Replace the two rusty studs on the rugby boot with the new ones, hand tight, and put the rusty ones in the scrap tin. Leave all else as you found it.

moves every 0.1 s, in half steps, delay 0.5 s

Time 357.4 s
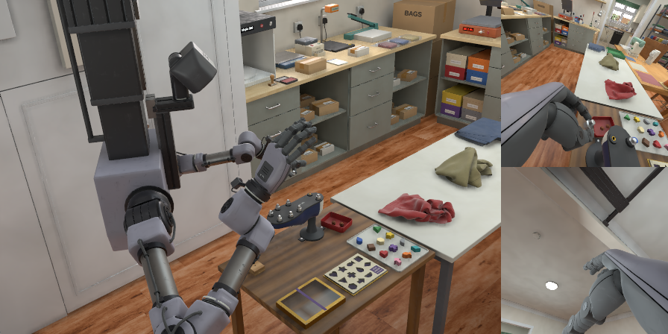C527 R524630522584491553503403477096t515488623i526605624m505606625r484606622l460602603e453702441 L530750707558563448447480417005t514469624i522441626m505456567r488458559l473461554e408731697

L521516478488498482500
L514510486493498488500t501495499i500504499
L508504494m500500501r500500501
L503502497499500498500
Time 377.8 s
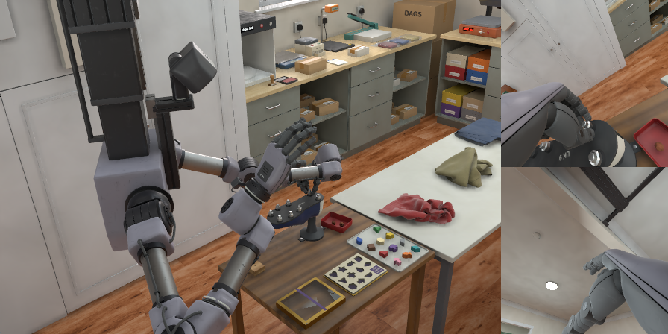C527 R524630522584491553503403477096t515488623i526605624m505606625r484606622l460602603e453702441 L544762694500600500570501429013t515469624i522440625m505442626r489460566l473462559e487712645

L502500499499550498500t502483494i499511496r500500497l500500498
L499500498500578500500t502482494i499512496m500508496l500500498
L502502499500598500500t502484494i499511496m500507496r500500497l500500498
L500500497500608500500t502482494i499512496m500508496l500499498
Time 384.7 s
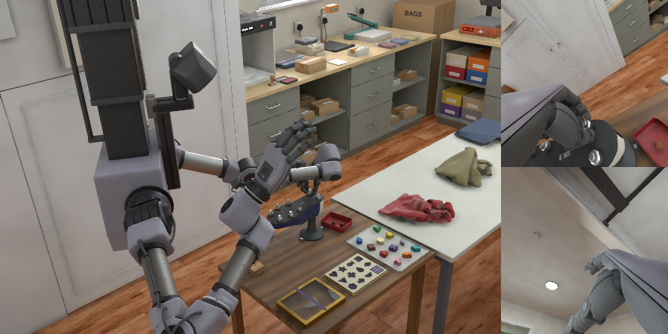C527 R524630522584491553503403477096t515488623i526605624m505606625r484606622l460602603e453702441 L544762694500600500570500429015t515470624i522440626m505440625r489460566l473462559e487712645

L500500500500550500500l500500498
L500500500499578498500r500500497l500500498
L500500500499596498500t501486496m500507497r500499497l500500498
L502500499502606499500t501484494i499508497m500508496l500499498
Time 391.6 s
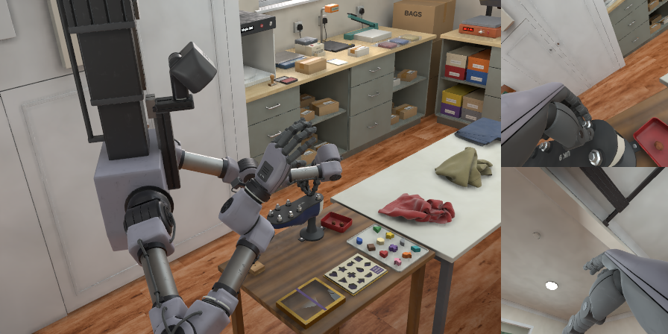C527 R524630522584491553503403477096t515488623i526605624m505606625r484606622l460602603e453702441 L544762694500600500563500422010t515467624i521441626m505442625r489460562l473462556e486715645

L500500497500610500500m500509496l500499498
L499500498500612497500r500499498l500499498
L499500498500610497500
L499500498500608500500
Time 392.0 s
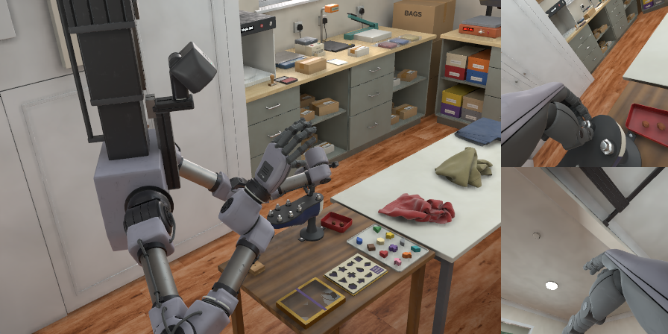C527 R524630522584491553504403478096t515488623i526605624m505606625r484606622l460602603e453702441 L544762693500600499500499400009t514466624i521441626m505442625r488459558l473462554e472735643

L500500497500610500500r500499499l500499499
L500500497500610500500
L499500498497612500500
L499500498497610500500
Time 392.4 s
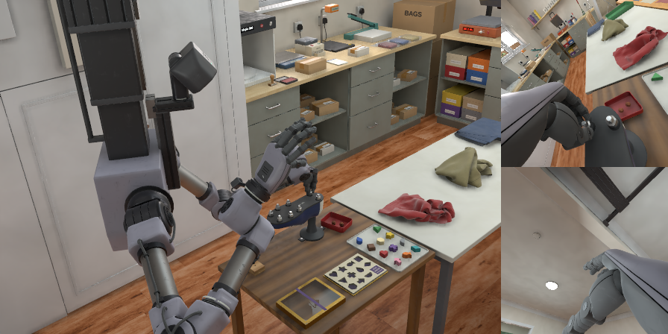C527 R524630522584491553504403478096t515488623i526605624m505606625r484606622l460602603e453702441 L544762693500600500435500424009t514466624i521441626m505442625r488458556l473461552e458746649

L499500498497610500500
L499500498497608500500
L499500498497610500500
L500500500500610500500
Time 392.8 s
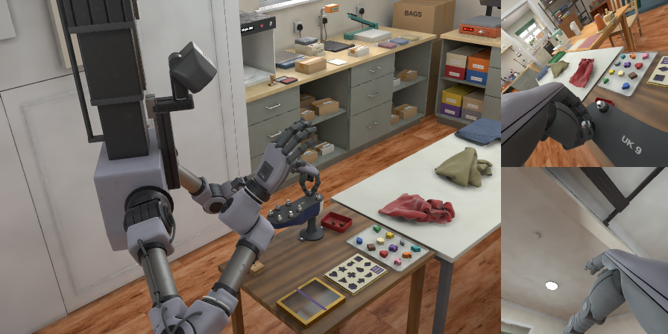C527 R524630522584491553504403477096t515488623i526605624m505606625r484606622l460602603e453702441 L544762693500600501400500492009t514466624i521441626m505442625r488457555l472460551e450744666

L499500498500600500500
L499500498500578500500
L500500500500560500500
L499500498500538500500
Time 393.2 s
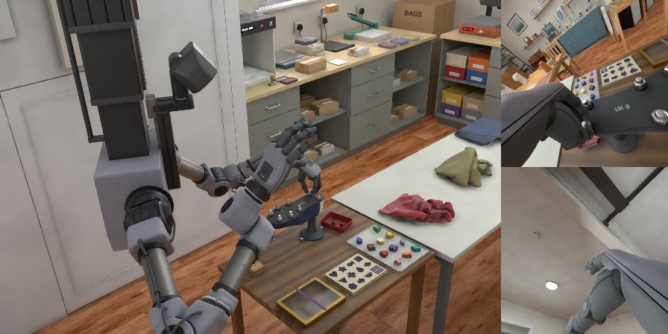C527 R524630522584491553503403477096t515488623i526605624m505606625r484606622l460602603e453702441 L544762693500600500424500565009t514466624i521441626m505442625r488457555l472460551e458732676

hold
hold
L499500498501500502500
hold
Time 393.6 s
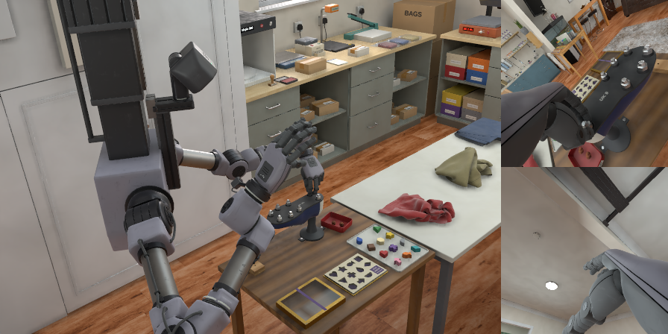C527 R524630522584491553503403477096t515488623i526605624m505606625r484606622l460602603e453702441 L544762693500600499477501597009t515467624i521442626m505443625r488457555l472460551e475712673

hold
L499500498500498500500t503482494i499510497m500507497
L499500498500496500500t501493498i500504499m500503499
L499500498501494502500t500501500i500499500m500499500
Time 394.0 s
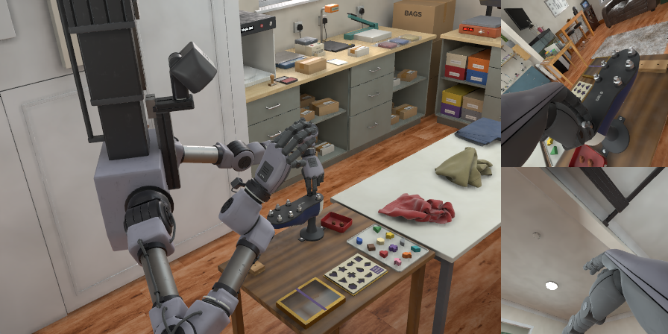C527 R524630522584491553503403477096t515488623i526605624m505606625r484606622l460602603e453702441 L544762693500600499480501598009t514467624i521442625m505443625r488457555l472460551e478708673

L499500498501494502500
L500502500500494500500i500499500m500499500
L500502503502488499500t501499500i500498500m500499500
L500502503502466499500t501501500i500497500m500497500
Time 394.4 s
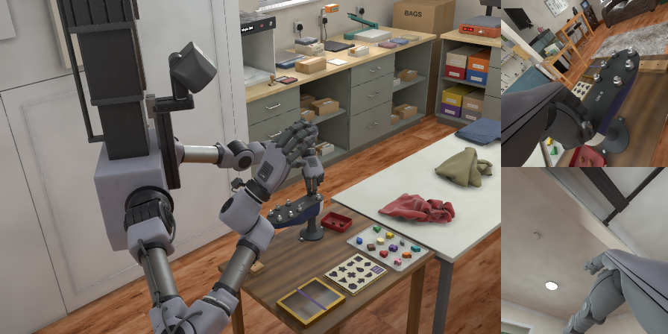C527 R524630522584491553503403477096t515488623i526605624m505606625r484606622l460602603e453702441 L544762693500600499479501598011t514468624i521442626m505442625r488457555l472460551e477708673

L500502500501440502500t501505500i501492500m500493500r500501503l500501502
L499502498500414500500r500501505l500501504
L500502497500394500500t500502500i500496500r500501505l500501505
L497502497499384498500r500501505l500501505
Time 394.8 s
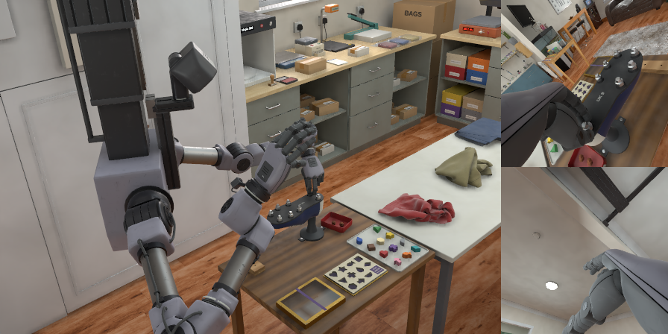C527 R524630522584491553503403477096t515488623i526605624m505606625r484606622l460602603e453702441 L544762693500600499474501597014t514469624i522440626m505441625r488457555l472460551e475712673

L500500497499380498500t500499500r500501505l500501504
L503500497499380498500r500501504l500501503
L504500499500378500500r500501503
L503500500502378499500l500500501
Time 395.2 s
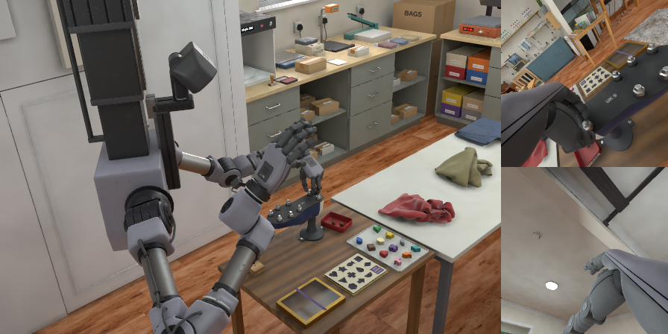C527 R524630522584491553504403477096t515488623i526605624m505606625r484606622l460602603e453702441 L544762693499600501426499568025t515474624i522433626m505434625r488458560l473461555e459731675

L501500502503378500500
L503500500501380502500
L503500500501380502500
L503500500503380503500
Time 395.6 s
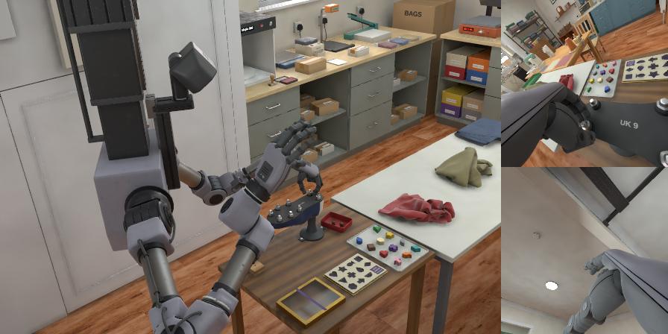C527 R524630522584491553503403477096t515488623i526605624m505606625r484606622l460602603e453702441 L544762693500600499401499488024t515473624i522433626m505434625r489459565l473463559e450744666

L502500499503380503500
L503500500501378504500
L503498500501382504500
L501496502503390503500
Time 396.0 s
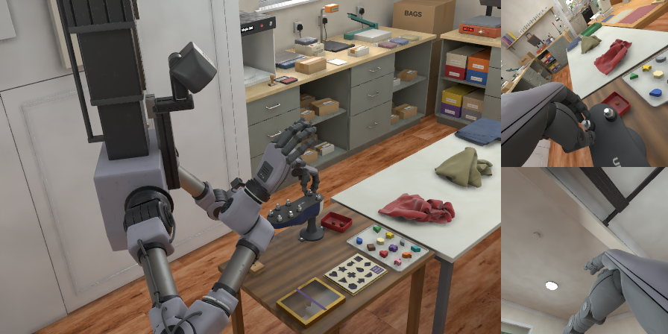C527 R524630522584491553503403477096t515488623i526605624m505606625r484606622l460602603e453702441 L544762693501600498445499416024t515473624i522433626m505434625r489460566l473463559e459745648

L500498500501402502500
L497498500501432502500
L496498501500470500500
L497500500498492501500
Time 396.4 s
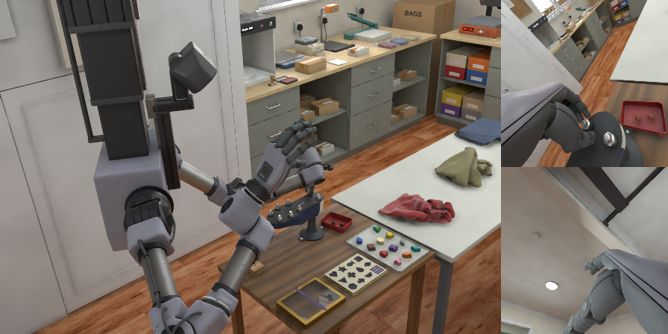C527 R524630522584491553503403477096t515488623i526605624m505606625r484606622l460602603e453702441 L545762694500600499537499407024t515473624i522433626m505434625r489460566l473463559e476731643

hold
L503500500500500500500
hold
Li500502500
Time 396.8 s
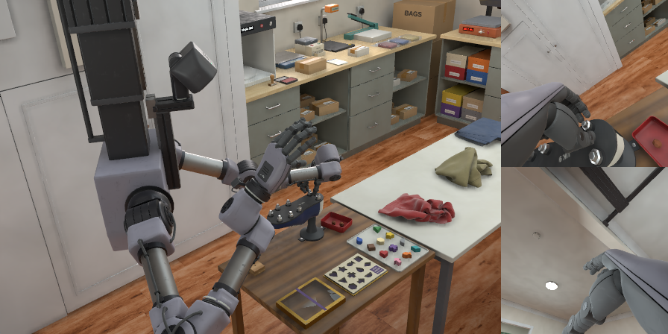C527 R524630522584491553503403477096t515488623i526605624m505606625r484606622l460602603e453702441 L544762694501600500570500428024t515473624i522433626m505434625r489460566l473463559e486713645

Lt500496500i500505500m500504500
L500498500t500495500i499506500m500505500
Li499507500m500505500
Lt500496500i499507500m500505500
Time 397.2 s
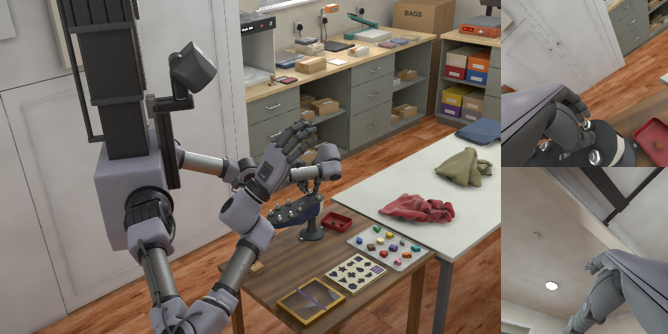C527 R524630522584491553503403477096t515488623i526605624m505606625r484606622l460602603e453702441 L544762694500600500570500429024t515473624i522433626m505434625r489460566l473463559e487712645

Lt500496500m500505500
Lt500501500i500501499m500505500
Lt500497499i500505498m500501499
Lt501488496i499509497m500504497r500500499l500500499
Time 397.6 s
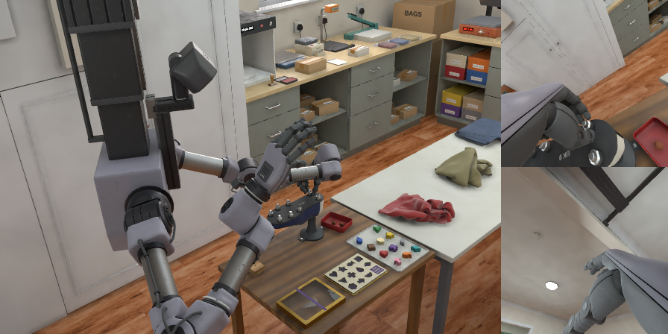C527 R524630522584491553503403477096t515488623i526605624m505606625r484606622l460602603e453702441 L544762694500600500570500429014t515469624i522440626m505439625r489460566l473463559e487713645

Lt502481494i499512496m500507496r500500497l500500497
Lt502483495
L502500499500520500500t502483495i499512496r500500497
L502502499500548500500r500500497l500500498
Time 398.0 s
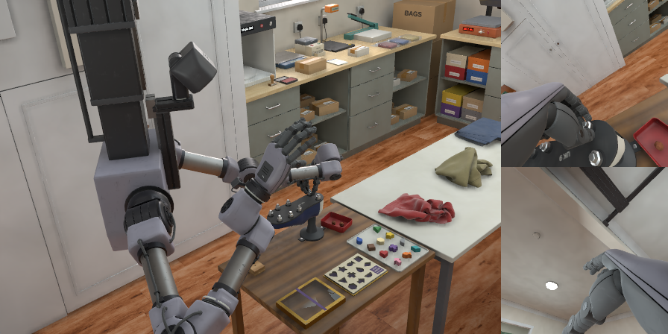C527 R524630522584491553503403477096t515488623i526605624m505606625r484606622l460602603e453702441 L544762694500600500570500429012t515469625i521441626m505441626r489460566l473463559e487713645

L499502498500578500500t502482494i499513496m500508497l500500498
L500502497500596500500t503480493i499514495m500509496r500500497l500500498
L500502497502608499500t503478491i499515494m500510495l500499498
L499502498502610499500r500499497l500499498
L499502498500610500500l500499498
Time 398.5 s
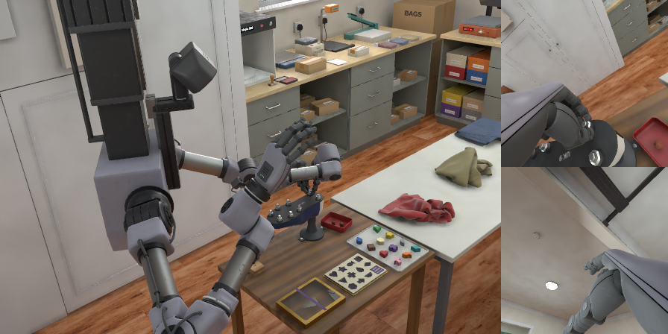C527 R524630522584491553503403477096t515488623i526605624m505606625r484606622l460602603e453702441 L545762694500600500563500422010t515467624i521442626m505442625r489460562l473463556e483719644

L499500498500610500500t503478492m500509496r500499498l500499498
L499500498500612500500
L499500498499612498500
L499500498499610498500r500498499l500499499
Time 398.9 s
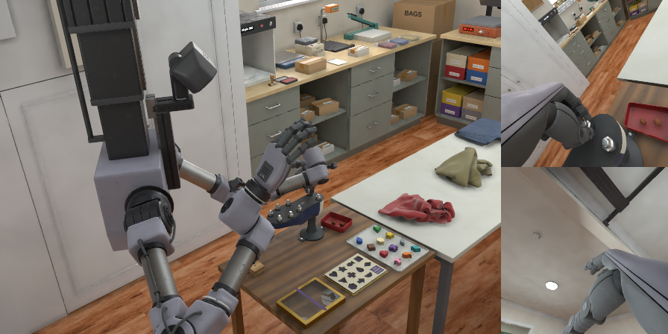C527 R524630522584491553504403478096t515488623i526605624m505606625r484606622l460602603e453702441 L545762694500600500489500401009t515466624i521442626m505442625r488459558l473462553e468739643

L499500498499610498500
L497500500500614500500
L497500500498614501500
L497500500497612500500
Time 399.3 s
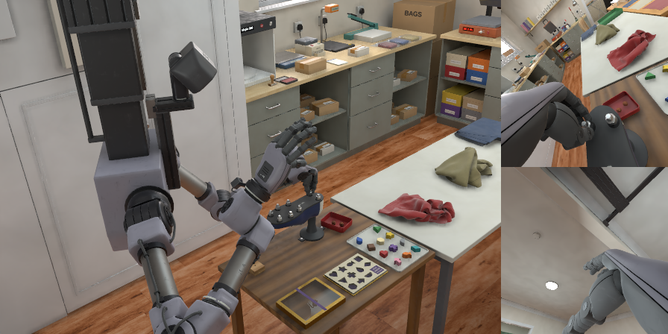C527 R524630522584491553504403478096t515488623i526605624m505606625r484606622l460602603e453702441 L544762693500600500422500438009t515467624i521442626m505442625r488458556l472461551e456746653

L497500500497610500500
L497500500497612500500
L498502501498612501500
L498500501498598501500
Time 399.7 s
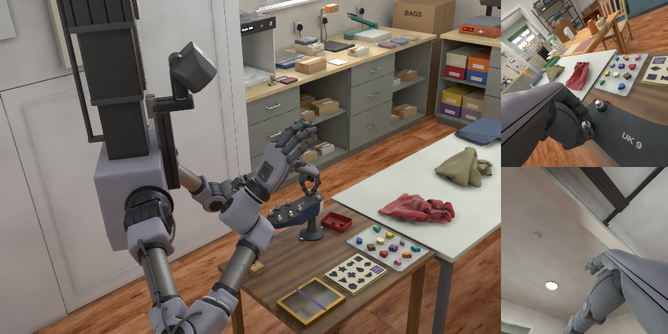C527 R524630522584491553503403477096t515488623i526605624m505606625r484606622l460602603e453702441 L544762693500600501400500502009t514467624i521442626m505442625r488457556l472460551e451742669

L498500501500580500500
L498500501500562500500
L499500498500538500500
hold
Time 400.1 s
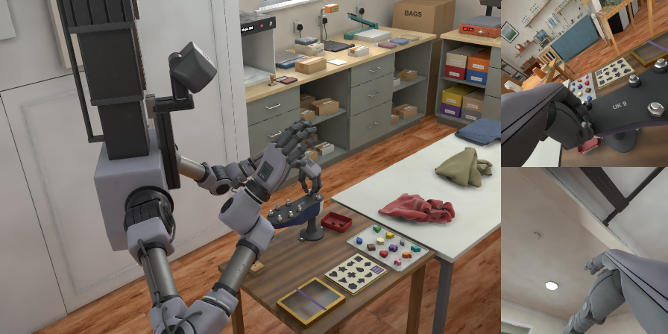C527 R524630522584491553503403477096t515488623i526605624m505606625r484606622l460602603e453702441 L544762693500600500431500572009t514467624i521442626m505442625r488457556l472460551e463727675

hold
hold
L500500500500498500500t502488497i499507498m500504498
L500500500500496500500t501500500i500499500m500501500
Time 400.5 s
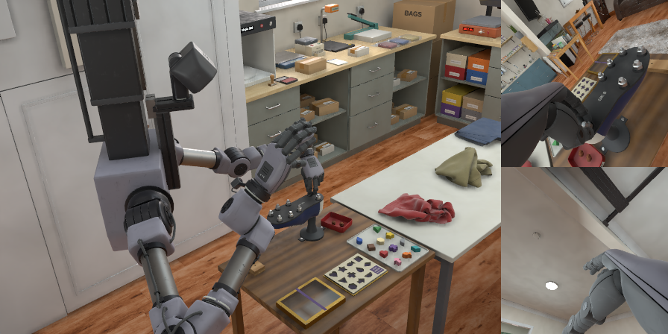C527 R524630522584491553503403477096t515488623i526605624m505606625r484606622l460602603e453702441 L544762693500600500478500597009t515467624i521442626m505442625r488457556l472460551e477709673

L500500500500494500500t500501500m500499500
L500500500500494500500
L500500500500496500500i500499500m500499500
L500502500500490500500t500500499m500499500
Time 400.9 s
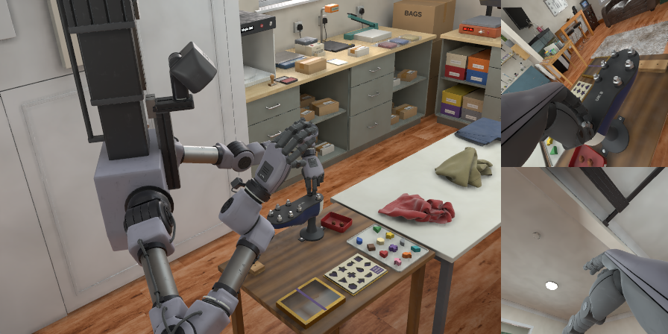C527 R524630522584491553503403477096t515488623i526605624m505606625r484606622l460602603e453702441 L544762693500600500480500598009t514467624i521442626m505442625r488457556l472460551e478709672

L500502500500466500500t500504500i501495500m500495500
L498502501501440502500t501506500i501493500m500493500r500502504l500501504
L497502500500414500500i501494499r500501505l501503505
L500500497500394500500t500501500r500501505l501502506
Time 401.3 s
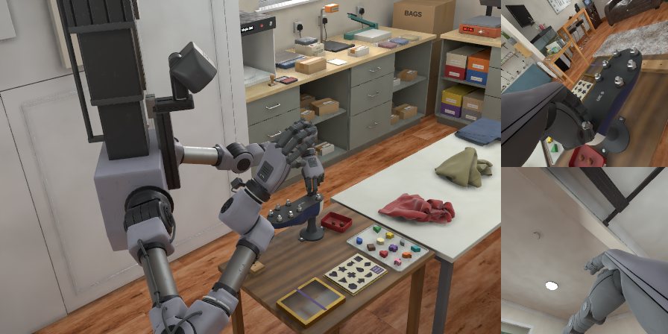C527 R524630522584491553503403477096t515488623i526605624m505606625r484606622l460602603e453702441 L544762693500600500477500597014t514469625i522440626m505441625r488457556l472460551e476711673

L500500497499384498500t500498500r500501505l500501505
L500500497499382498500r500501505
L502500499500380497500r500501504l500500502
L504500499502380499500i500501500
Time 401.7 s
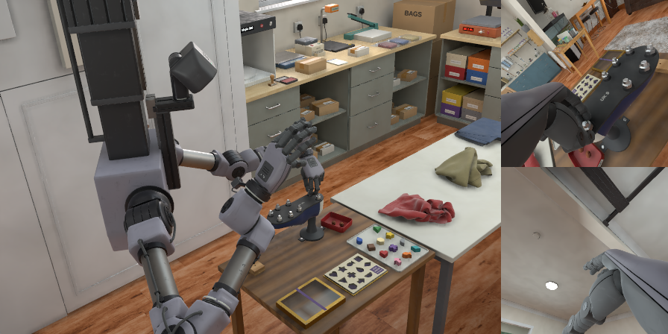C527 R524630522584491553504403477096t515488623i526605624m505606625r484606622l460602603e453702441 L544762694499600501441499581025t515474624i522434626m505435625r488458559l473461554e464726675

L504500499500380500500r500501501
L503500500500380500500
L501500502501378502500
L503500500503378503500
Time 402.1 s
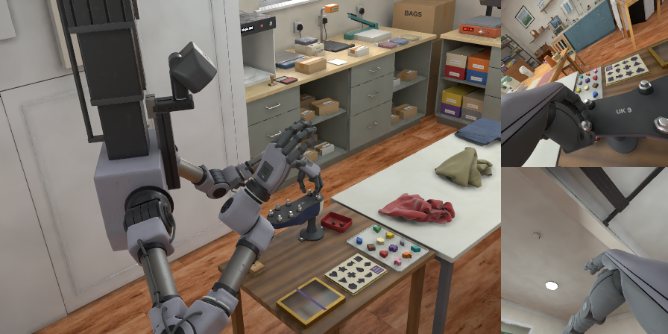C527 R524630522584491553504403477096t515488623i526605624m505606625r484606622l460602603e453702441 L544762693499600500400499510024t515473624i522433625m505434625r489459565l473462559e450742670

L504500499503378503500
L503500500503378503500
L501500502503380503500
L501498502503380503500
